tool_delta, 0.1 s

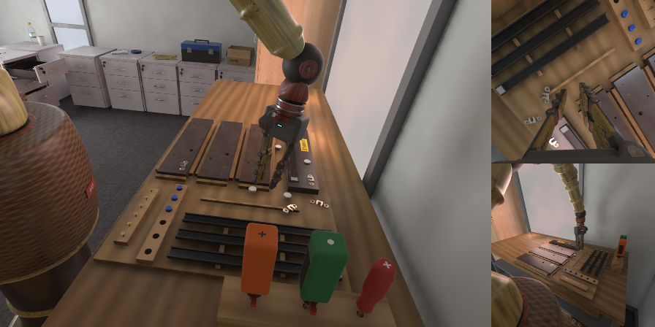R 80 395 533, -15 99 -6, -79 -9 61, 27. Base. Camera 487, 3 55 83, 100 -6 0

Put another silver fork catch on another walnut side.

R488447502497502512500 B500500500
